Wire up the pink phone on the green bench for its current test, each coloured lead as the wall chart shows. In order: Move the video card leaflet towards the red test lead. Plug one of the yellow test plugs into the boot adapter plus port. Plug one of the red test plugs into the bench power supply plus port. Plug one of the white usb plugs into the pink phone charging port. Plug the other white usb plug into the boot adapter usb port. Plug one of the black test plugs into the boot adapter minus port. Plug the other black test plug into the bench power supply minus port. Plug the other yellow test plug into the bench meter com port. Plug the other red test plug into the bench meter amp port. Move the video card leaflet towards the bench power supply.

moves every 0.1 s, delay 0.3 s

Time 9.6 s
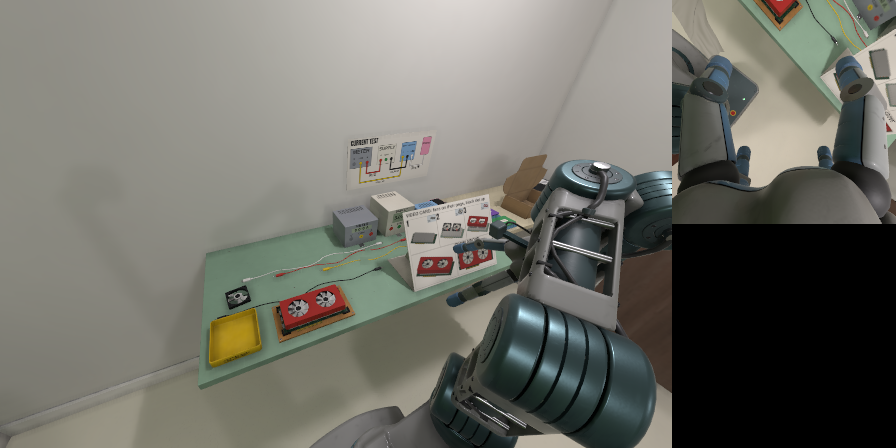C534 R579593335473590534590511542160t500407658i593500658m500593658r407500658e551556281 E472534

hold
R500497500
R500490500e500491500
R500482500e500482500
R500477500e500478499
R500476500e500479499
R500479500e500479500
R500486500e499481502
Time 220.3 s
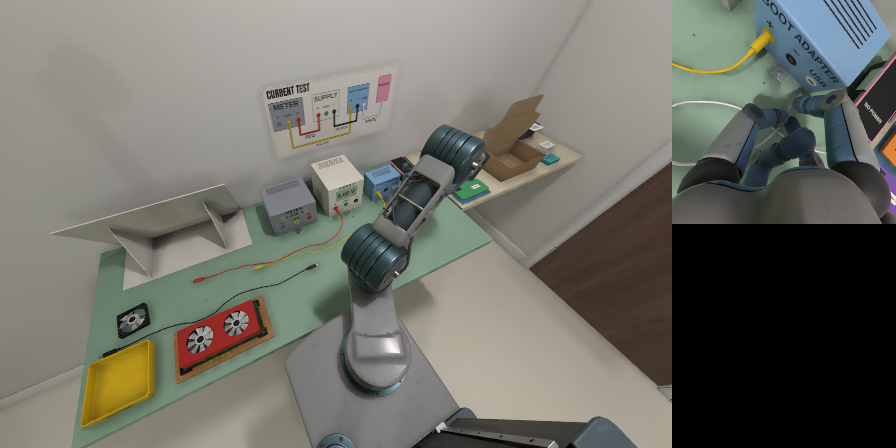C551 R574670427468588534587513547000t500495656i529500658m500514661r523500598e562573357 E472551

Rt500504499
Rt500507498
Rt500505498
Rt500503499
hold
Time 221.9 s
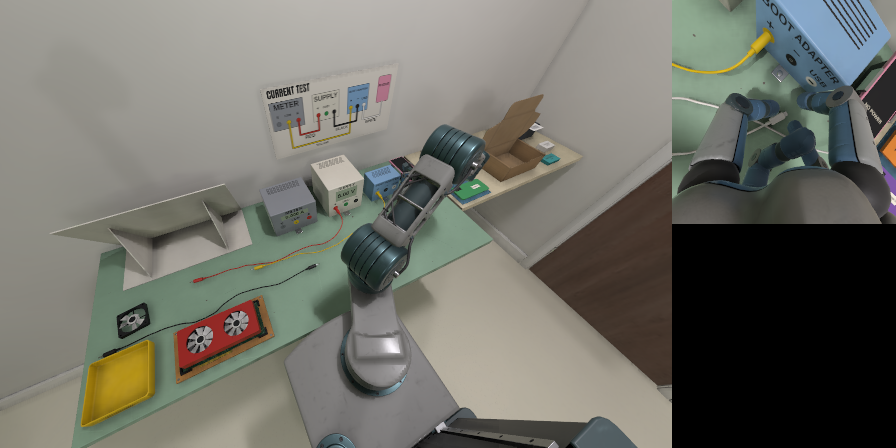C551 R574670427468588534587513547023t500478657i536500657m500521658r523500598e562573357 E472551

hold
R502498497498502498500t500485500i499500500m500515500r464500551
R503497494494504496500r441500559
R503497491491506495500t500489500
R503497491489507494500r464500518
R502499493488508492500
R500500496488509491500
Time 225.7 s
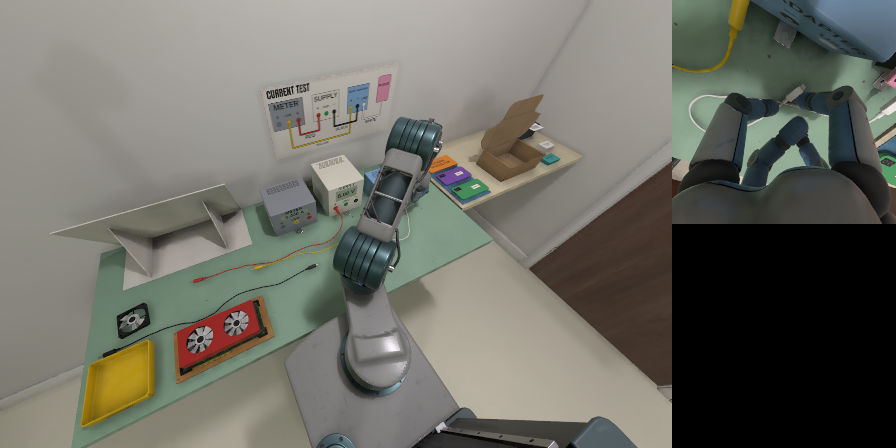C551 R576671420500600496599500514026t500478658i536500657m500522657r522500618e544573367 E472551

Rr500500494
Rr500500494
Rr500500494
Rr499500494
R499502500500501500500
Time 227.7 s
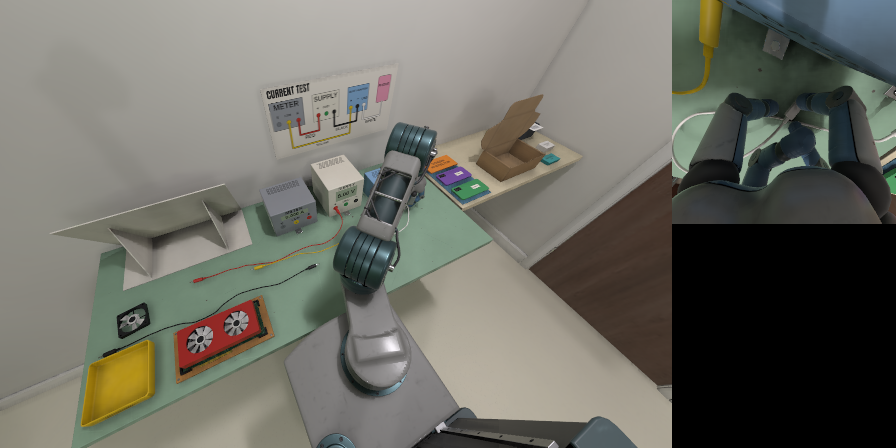C551 R574679423500600496600500508026t500478658i535500657m500522657r523500599e544578370 E472551

R500500500497500499500
R500499500495500499500
R500500500496500500500
hold
hold
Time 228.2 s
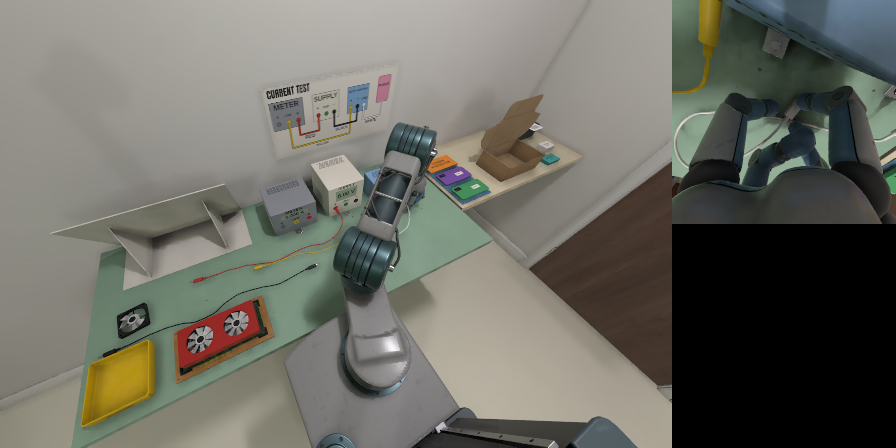C551 R575679423501600494600500508026t500478658i535500657m500522657r524500599e544579371 E472551

hold
hold
hold
hold
hold
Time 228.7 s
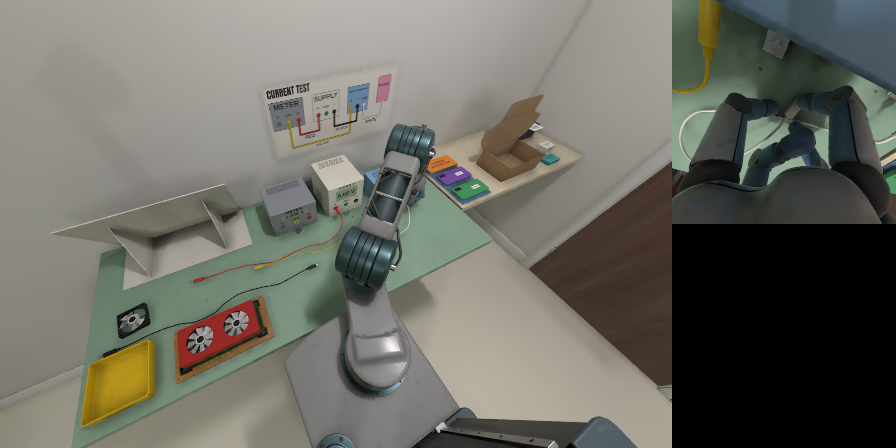C551 R575679423501600491600500508026t500478658i535500657m500522657r524500599e545580372 E472551

R500500500497500500500
R500500500496500500500
hold
hold
R500500500499500499500
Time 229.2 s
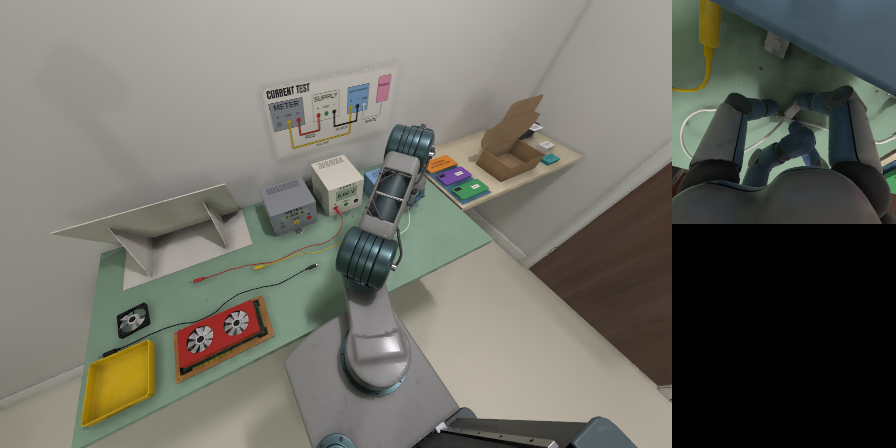C551 R575678423501599489600500508026t500478658i535500657m500522657r524500599e545580373 E472551

R500501500
hold
hold
hold
hold
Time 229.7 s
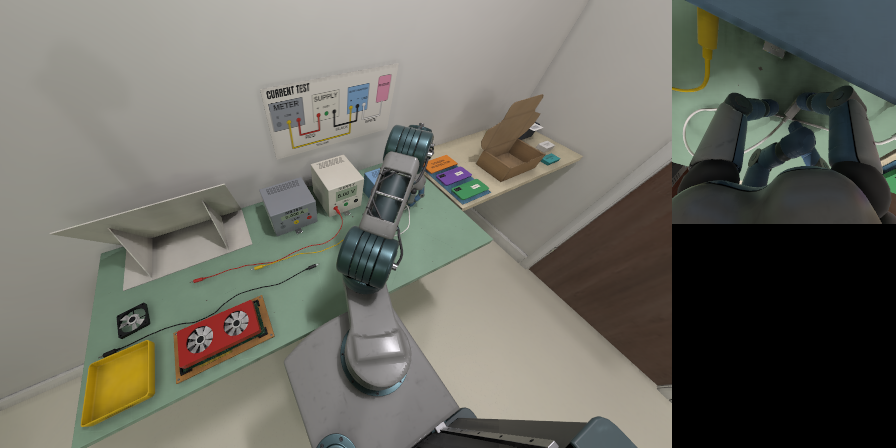C551 R575678423501599488600500508026t500478658i536500657m500522657r524500599e544581373 E472551

hold
Rt500510501m500493501
hold
Rt500511500m500493500
Rt500506499m500490498
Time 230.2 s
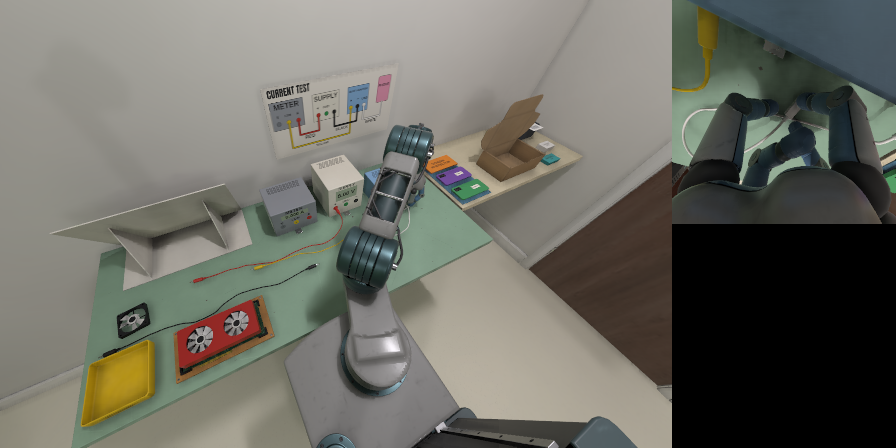C551 R575678423501599488600500508025t500478658i536500657m500522657r524500599e544581373 E472551

Rm500489497
Rt500504498m500488496
Rt500505497m500490495
Rt500506496
Rt500507495m501492496
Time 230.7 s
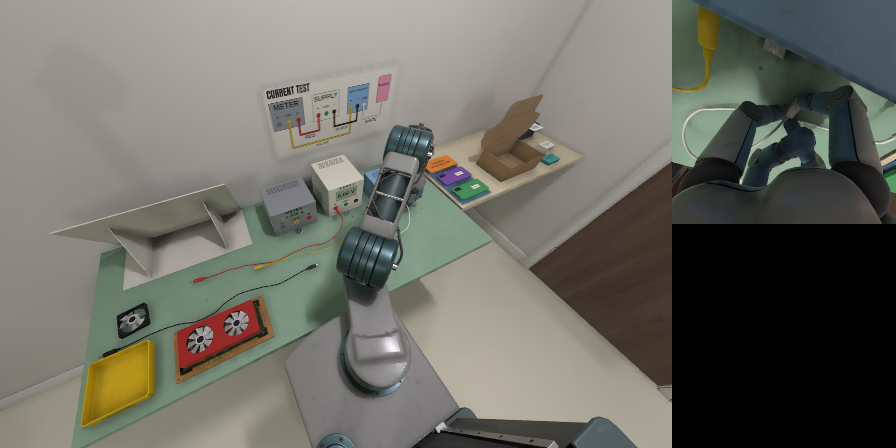C551 R575678423501599488600500508004t500489659i536500657m500512658r524500599e544581374 E472551

Rt500508495i499499500m501492496
Rt500508495i499499500m501493496
hold
R499500500
R499496500
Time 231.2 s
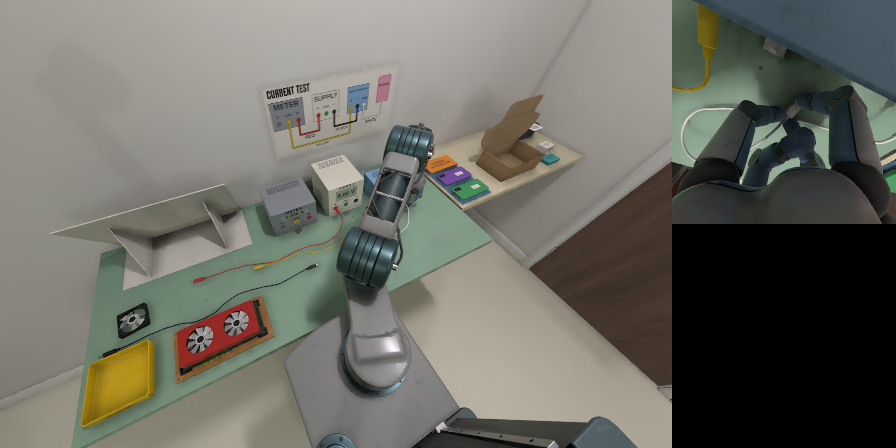C551 R575678423501599488600500508002t500490657i536500657m500511658r524500599e544581373 E472551

R500491500
R500488500t500499502
R500487500t500498503
R500487500t500499504
R500488500t500502501
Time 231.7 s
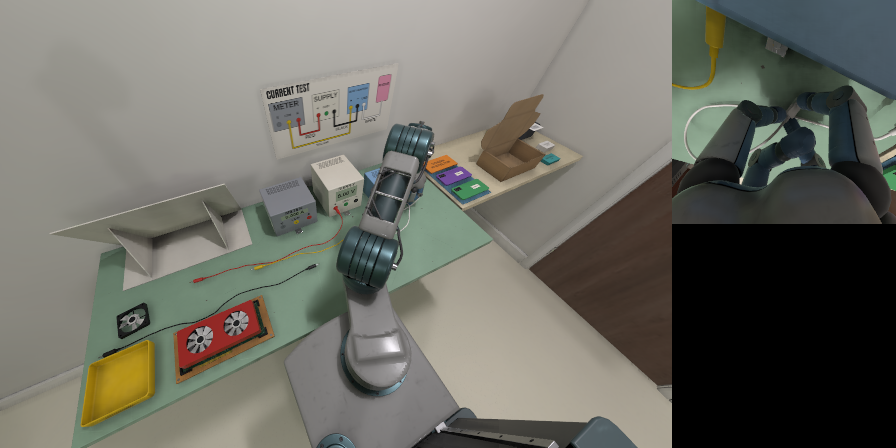C551 R575676422501599487600500508002t500491656i536500657m500512658r524500599e544580373 E472551

R500492500t500506498
Rt500508494
hold
hold
hold
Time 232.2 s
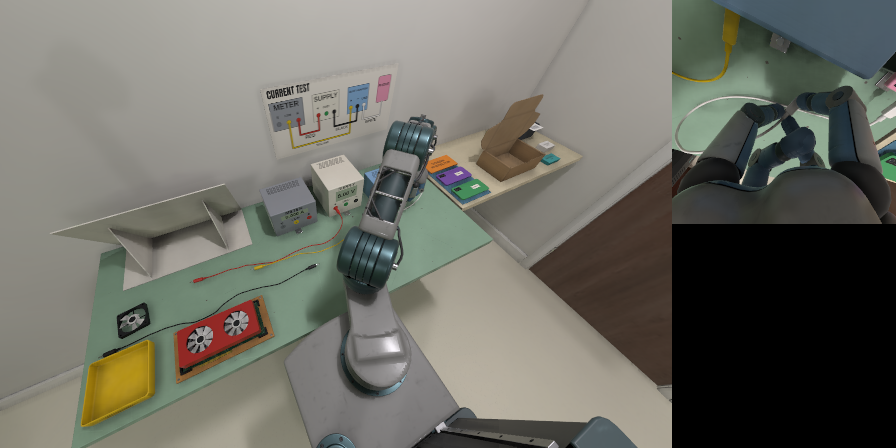C551 R574670423501599487600499508001t500488660i536500657m500508656r524500599e543578372 E472551

Rt500498501
hold
hold
hold
Ri493500501
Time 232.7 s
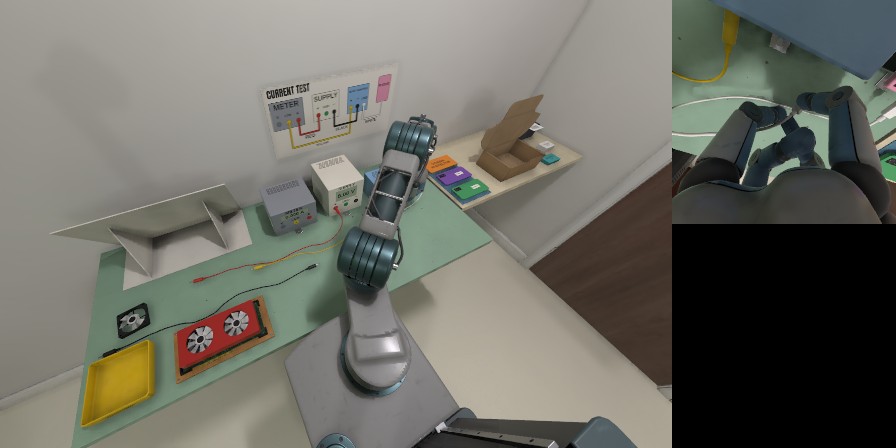C551 R574670422501599487600500508000t500491657i536500657m500507655r524500599e543578372 E472551

hold
Ri494500500
hold
hold
hold
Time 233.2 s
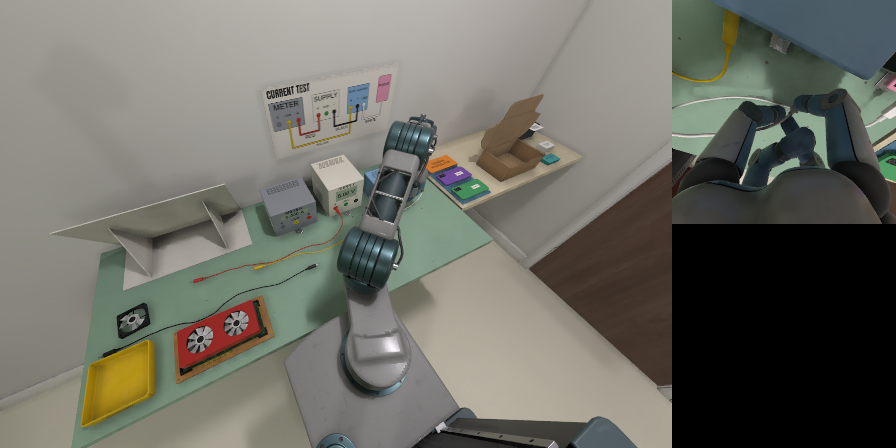C551 R574670422501599487600500508000t500490658i530500658m500507655r524500599e543578372 E472551

hold
hold
hold
Ri508500500
hold
hold
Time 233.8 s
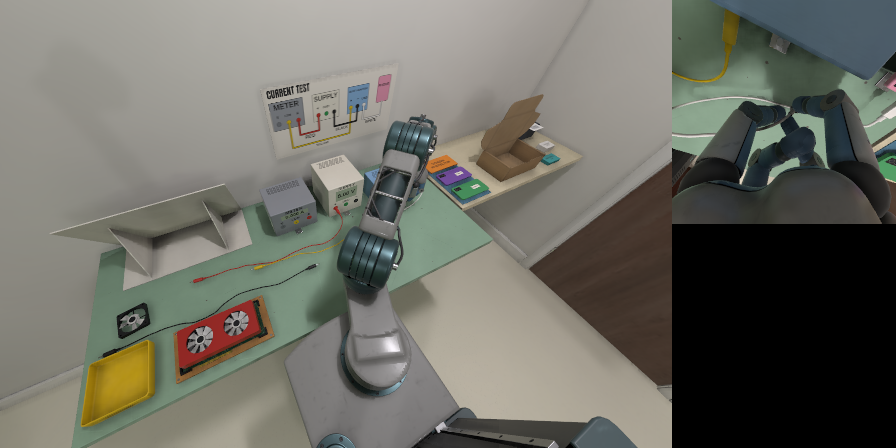C551 R574670422501599487600500508000t500490658i529500658m500507655r524500599e543578372 E472551

hold
hold
hold
hold
hold
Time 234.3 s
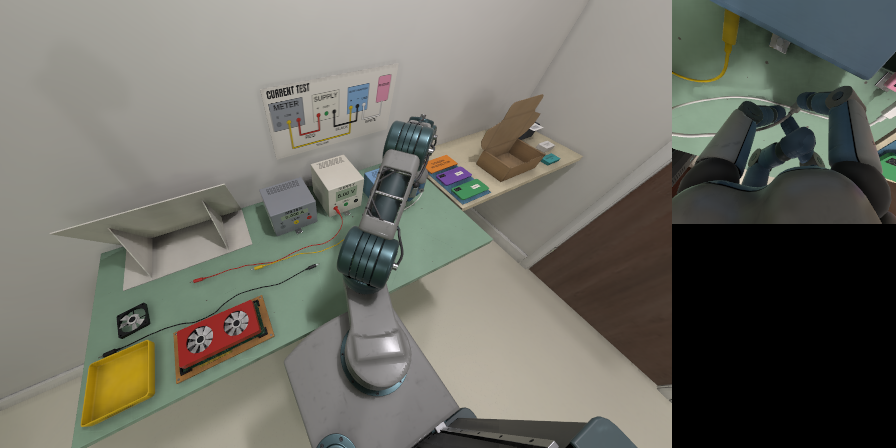C551 R574670422501599487600500508000t500490658i536500658m500507655r524500599e543578372 E472551

hold
R503500493503498501500
R506500486507497501500
R509499480510496502500
R509499479511495502500
R509500478511495502500
R507502479510495502500
R506505482509497501500
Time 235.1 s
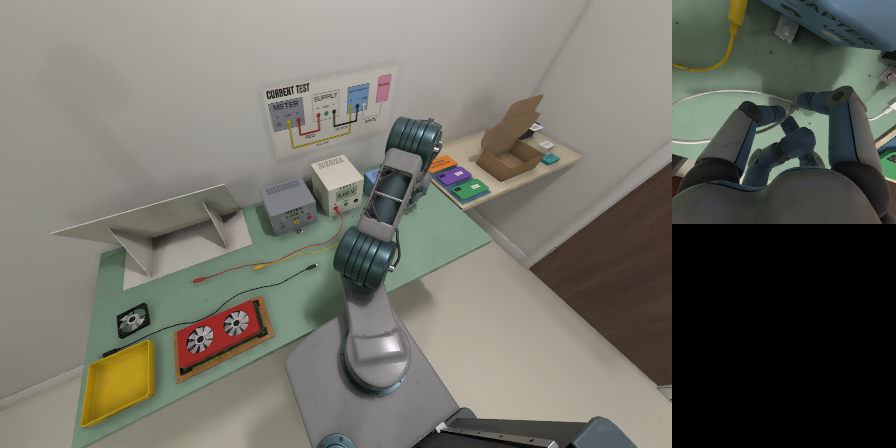C551 R577671418500600496599500512000t500490658i537500658m500507655r524500599e544572365 E472551

R505508486508499501500
R504509489507499502500
R504510490506499502500
R504510491505500501500
R503510491505500501500
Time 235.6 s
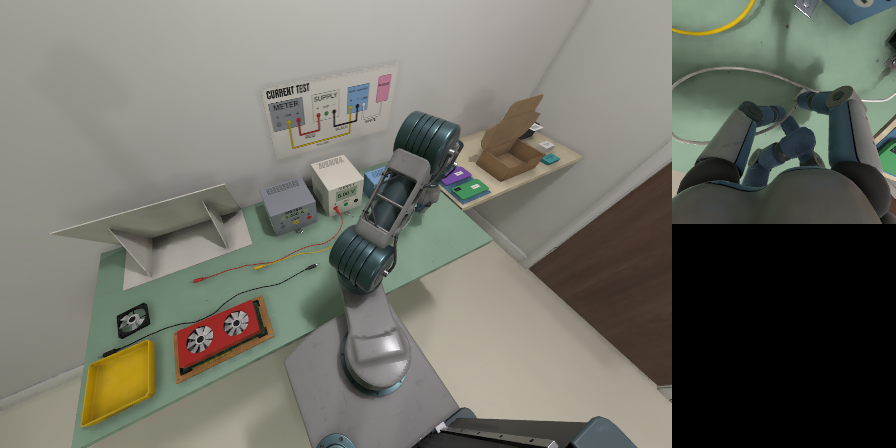C551 R580673408498599514598500518000t500490658i537500658m500507655r524500598e546565354 E472551

R503510491505500501500
R503510491505500501500
R501506495
R500502498
R500500500501500500500
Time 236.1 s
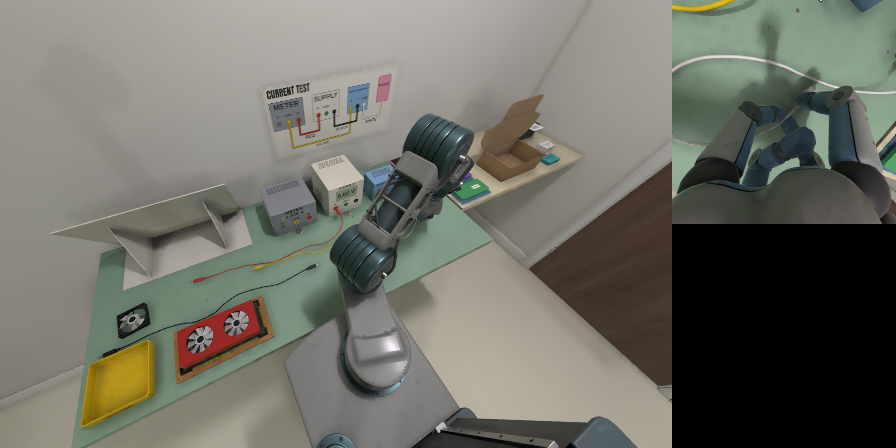C551 R582678404495597524598500519000t500490658i537500658m500507655r524500599e550564350 E472551

Ri501500500
hold
hold
Rt500491499i501500499m500507500
hold
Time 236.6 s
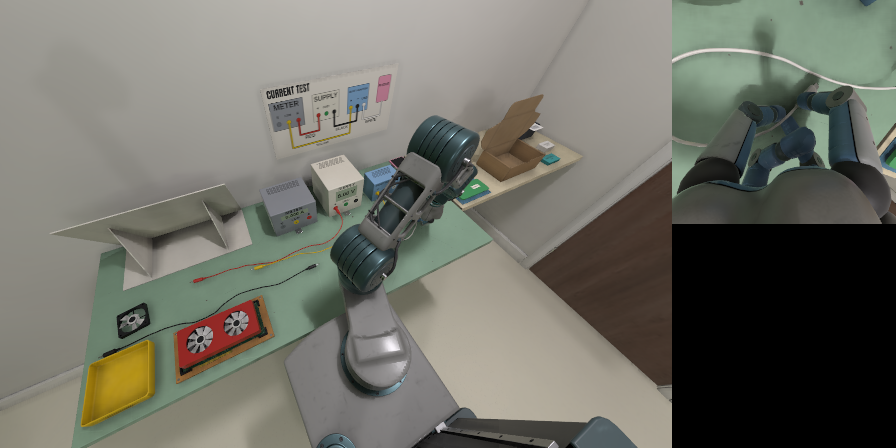C551 R582680402495596528598500519000t500490658i537500658m500507655r524500599e552565349 E472551

Rt500489500i499500500
Rt500492501m500509502
Ri499500501m500510502
Rt500498500m500510502
hold
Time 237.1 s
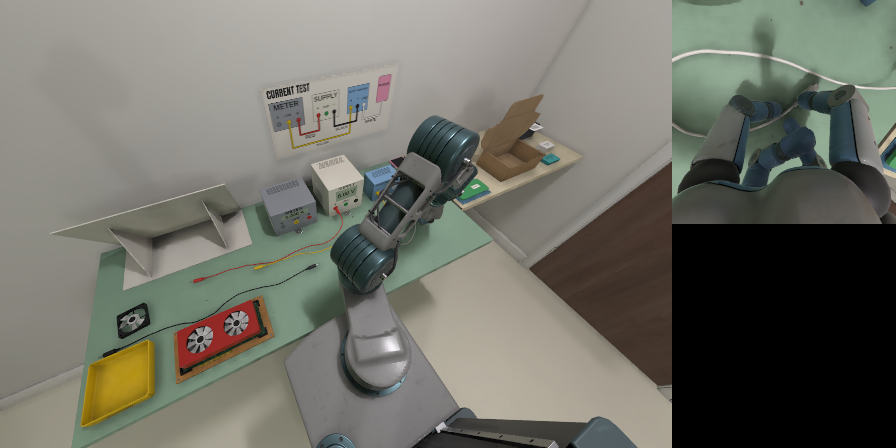C551 R582680402495596527598500519013t500481657i538500657m500512655r524500599e552565349 E472551

hold
hold
R500492501498500500500t500488500m500512500r464500550
R499484502495500499500m500512500r441500559
R499484505491500498500
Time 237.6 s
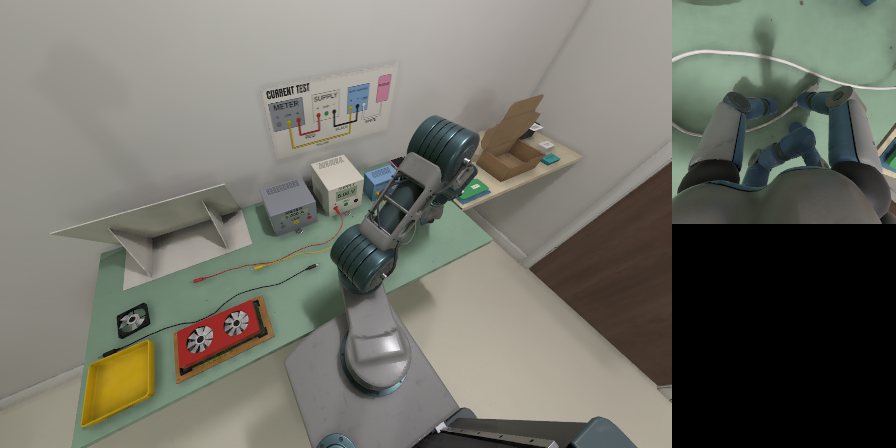C551 R582680402495596527598500519029t500476658i537500658m500524657r524500599e552565349 E472551

R498489507487500498500r464500518
R499491508485500497500
R499491508485501497500
R498492507488501497500
R499495506491500498500
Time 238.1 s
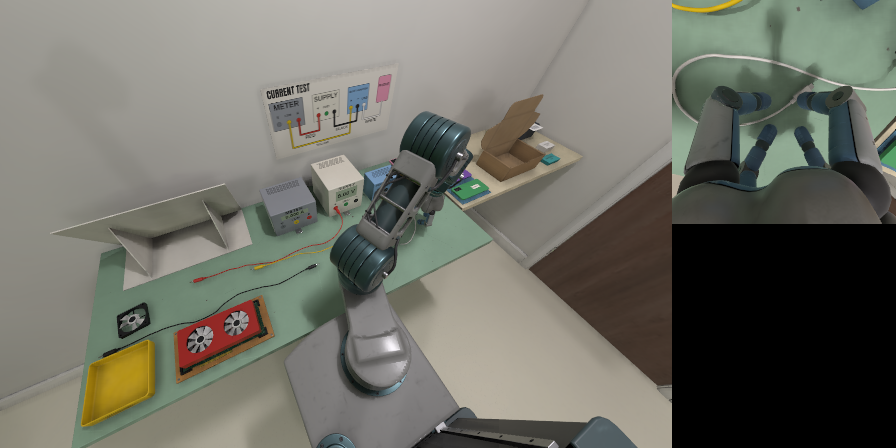C551 R582674404497599515598500519052t500464658i537500658m500536658r469500656e548564352 E472551

R499497503495500499500
hold
R500500500499500500500
hold
hold
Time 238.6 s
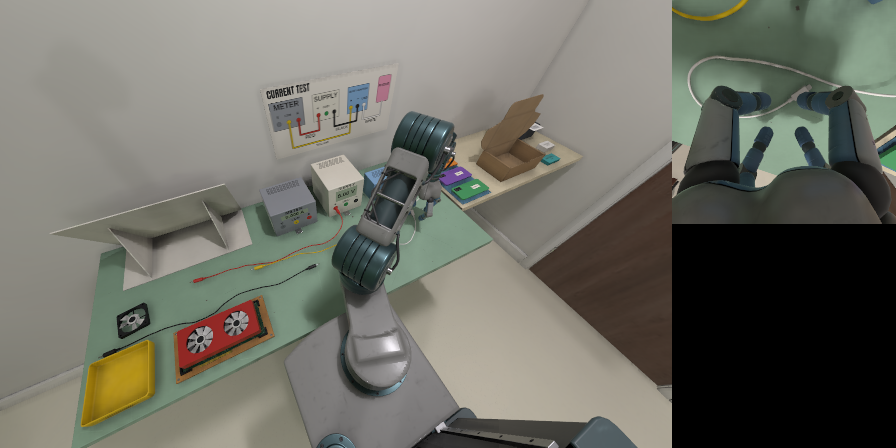C551 R581670406500600496598500518053t500464658i537500658m500536658r464500658e545567359 E472551

Rt500510500m500492501r508500501
Rt500514500m500493501r506500501
Rm500492501r515500495
Rm500491499r515500494
Rr515500494
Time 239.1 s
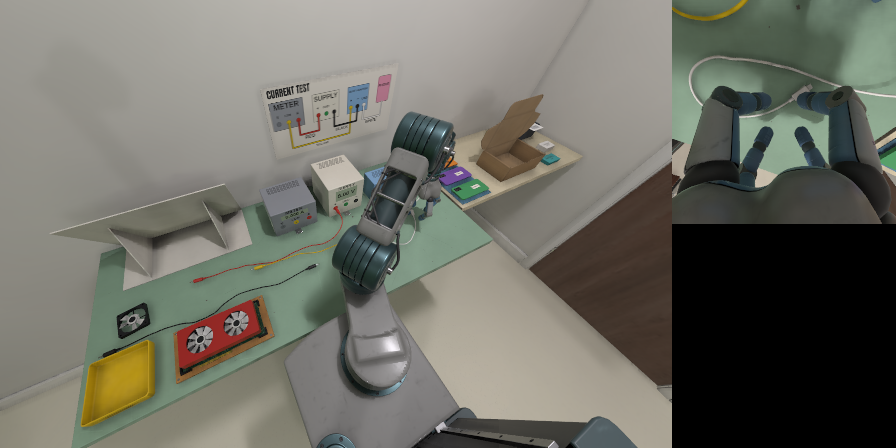C551 R581670406500600495598500518049t500466658i537500658m500535658r465500658e545567360 E472551

Rr514500493
Rr514500492
Rr514500492
Rr513500491
Rr512500490
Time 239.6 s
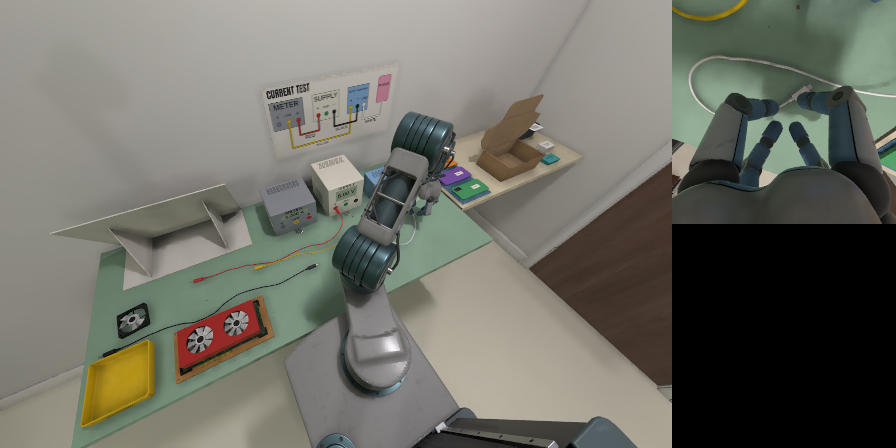C551 R581670406500600495598500518026t500478658i537500658m500523658r486500651e545567360 E472551

Rr512500490
Rr511500489
Rr508500495
Rr510500488
Rr509500488
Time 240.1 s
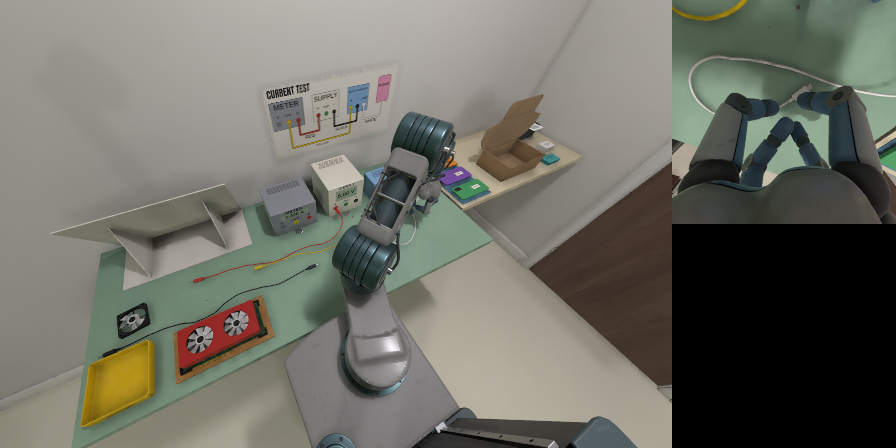C551 R581670406500600495598500518026t500478658i537500658m500522658r506500637e545567360 E472551

Rr509500488
Rr507500489
Rr504500491
Rr502500493
Rr501500494
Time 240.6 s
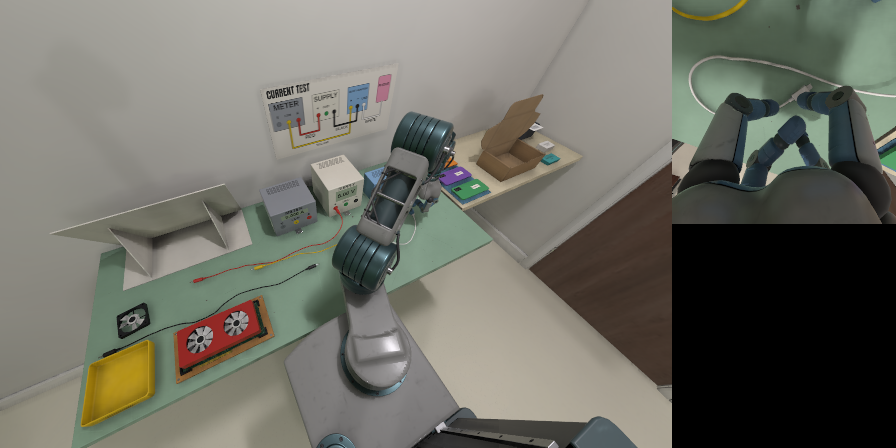C551 R581670406500600495598500518026t500478658i537500658m500522658r520500622e545567360 E472551

Rr500500494
Rr500500494
Rr500500494
Rr500500494
Rr500500494
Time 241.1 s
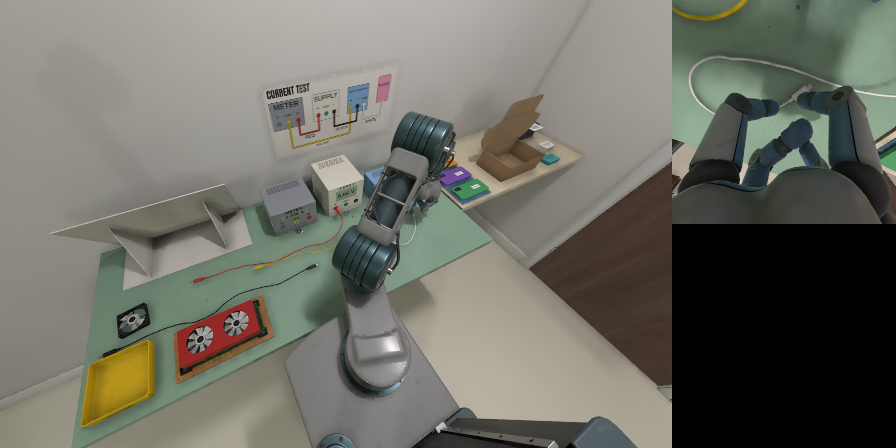C551 R581670406500600495598500518026t500478658i537500658m500522658r524500610e545567360 E472551

R500501500r499500494
R500505503500504500500
R499510506500508500500
R499513507500509500500r500500499
R499514505500507499500
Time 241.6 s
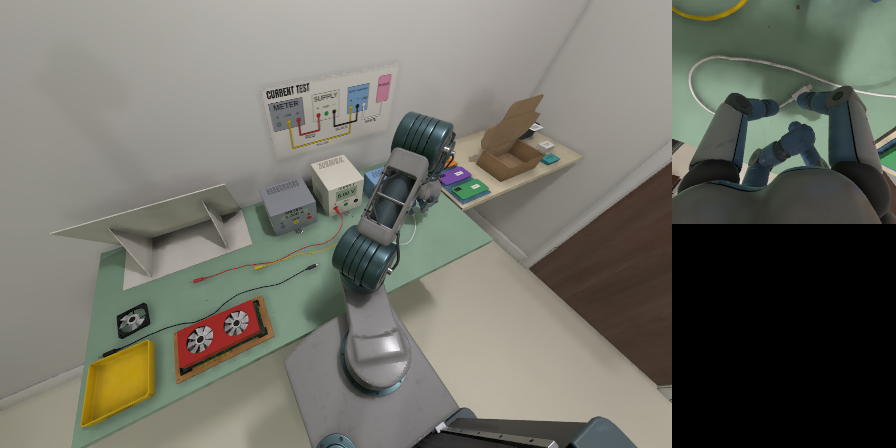C551 R581670406500600495598500518026t500478658i537500658m500522658r524500601e545567360 E472551

R500512503
R500510501500501500500
R500507500
R500504501
R500502502
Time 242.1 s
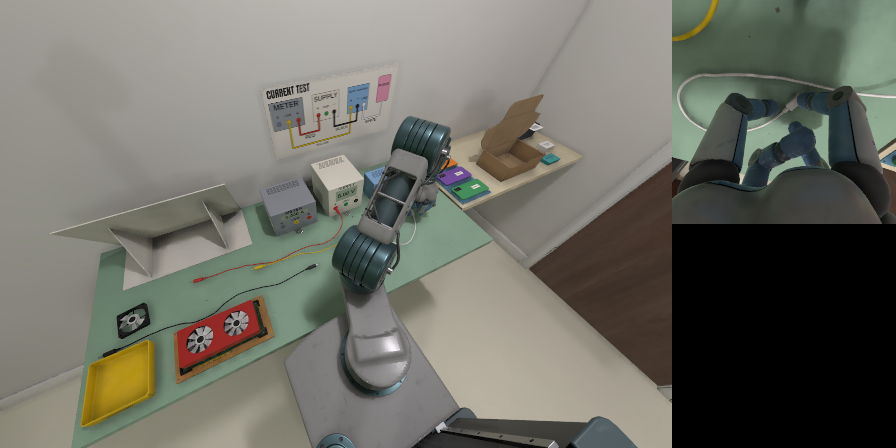C551 R581677409501600495600500506026t500478658i537500658m500522658r524500599e547571363 E472551

R500502502500500500500i501500500
hold
hold
hold
R500501500
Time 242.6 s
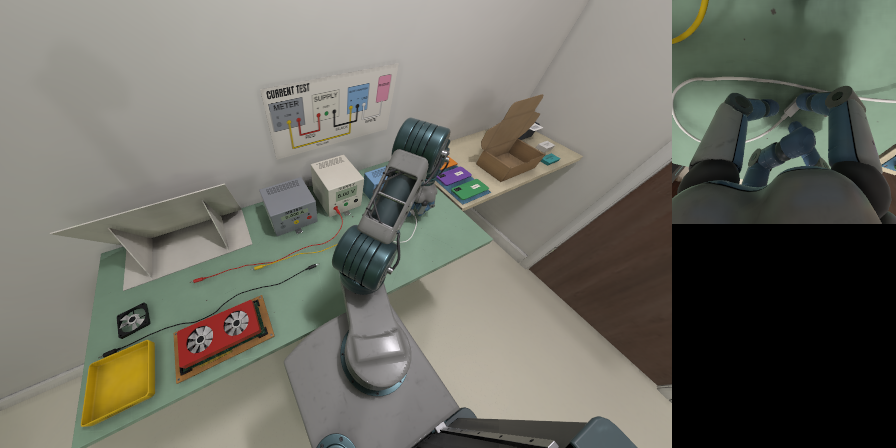C551 R581679410500600495600500506026t500478658i535500657m500522658r524500599e547573364 E472551

hold
hold
hold
R500500500496500500500
R500499501494500500500
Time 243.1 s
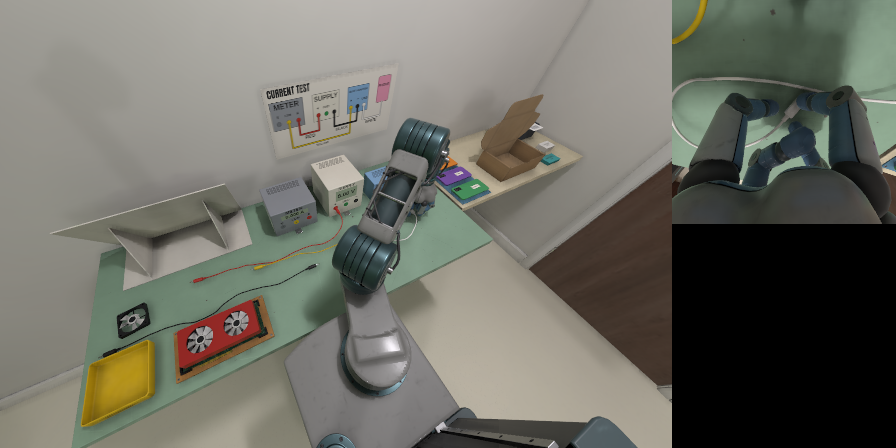C551 R581679410500600495600500506026t500478658i536500657m500522658r524500599e547573364 E472551

R500500502495500500500
hold
hold
hold
hold
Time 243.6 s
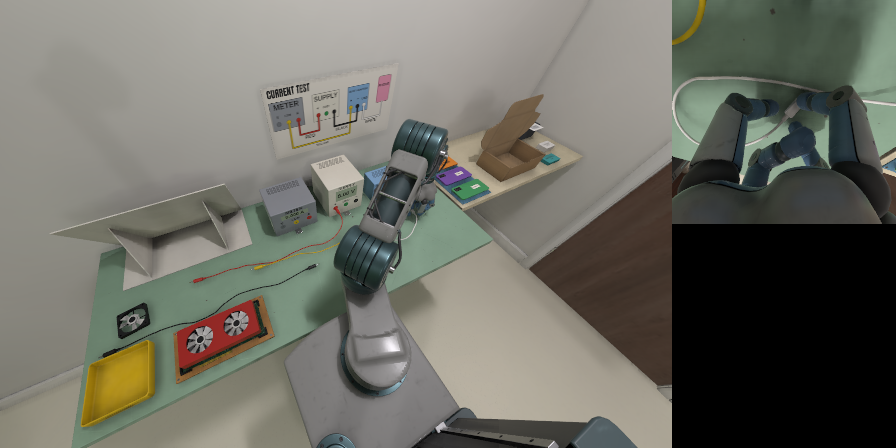C551 R581678410500599490600500506026t500478658i536500657m500522658r524500599e548574366 E472551

hold
hold
hold
R500500499499500500500
hold
hold
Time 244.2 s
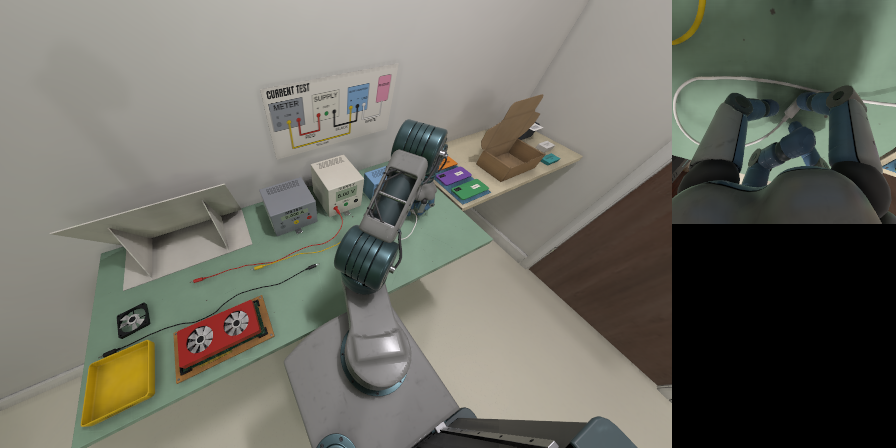C551 R581678411500599490600500506026t500478658i536500657m500522658r524500599e548575367 E472551

hold
Rt500510501m500493501
hold
Rt500510500m500493500
Rt500505499m500490498
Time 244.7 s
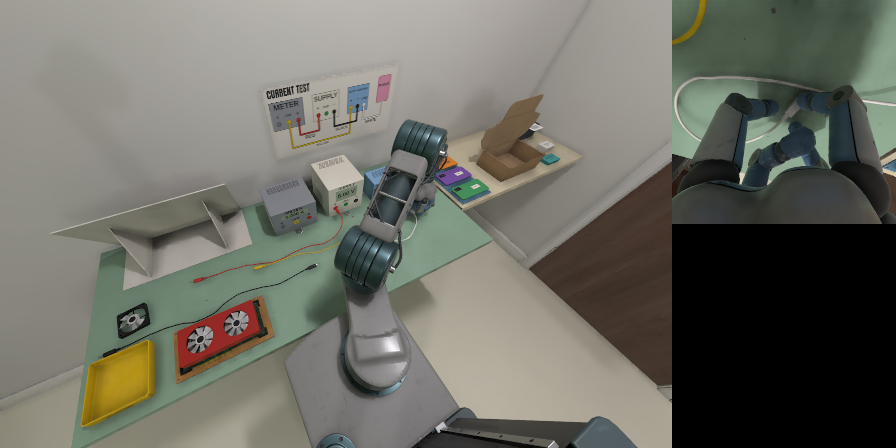C551 R581678410500599489600500506026t500478658i536500657m500522658r524500599e547575367 E472551

Rt500503499m500489497
Rt500502499m500491497
Rt500504498m500487494
Rt500505497m500485491
Rt500507496
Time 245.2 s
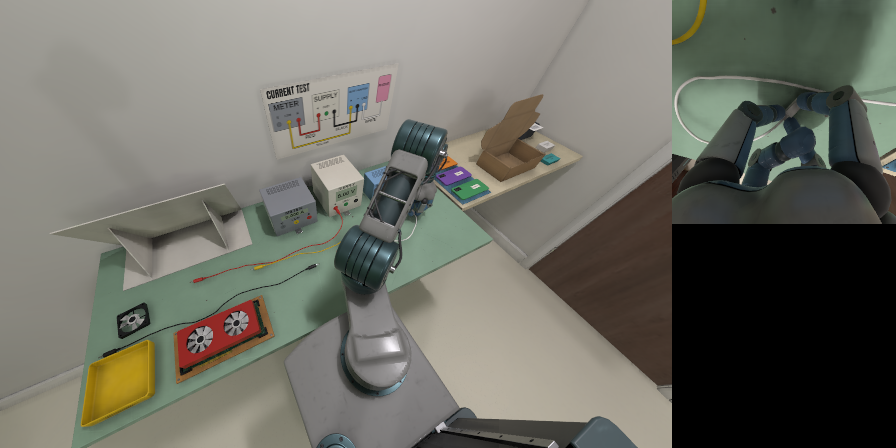C551 R581678410500599489600500506003t500489658i536500657m500512658r524500599e547575367 E472551

Rt500508496m500485492
Rt500510495m500485491
hold
Rt500491499m500507500
hold
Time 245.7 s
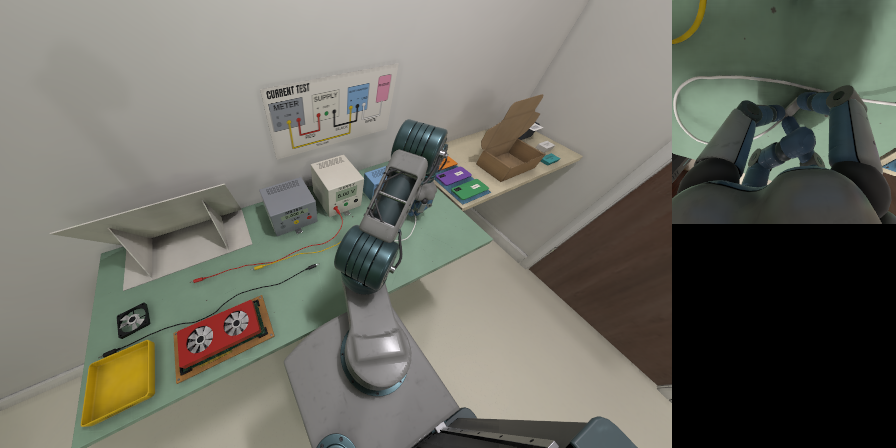C551 R581678410500599489600500506001t500489658i536500657m500509657r524500599e548575367 E472551

Rt500491498
Rt500489500m500507500
Rt500494501m500507500
Rt500498502m500506500
hold
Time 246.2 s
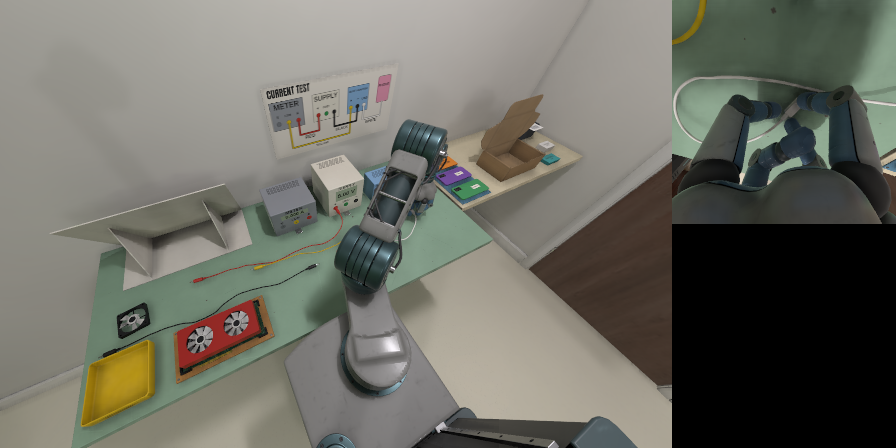C551 R581678410500599489600500506015t500481656i536500657m500515657r524500599e547575367 E472551

Rm500501500
Rt500501500
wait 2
R500501500501500500500
R499502500502500500500
hold
